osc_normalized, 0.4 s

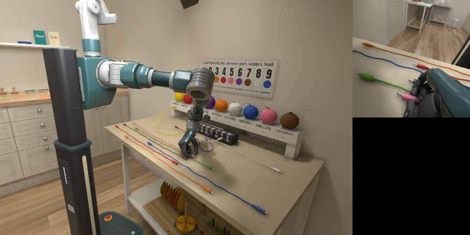R 216 -447 -2, -17 -42 -89, -93 37 0, 0, tips 18 37 105, 19 59 107, 6 44 66, -10 40 58, -21 40 53. Base. Camera -526 -763 442, 84 47 -29, 49 -87 2

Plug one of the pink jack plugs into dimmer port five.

[0.012, 0.004, 0.222, -0.002, 0.005, 0.021, 1.00, -0.002, 0.007, 0.001, 0.000, 0.000, 0.000, 0.000, 0.007, -0.015, -0.002, 0.008, -0.013, -0.002, 0.006, -0.007, 0.000, 0.000, 0.000]
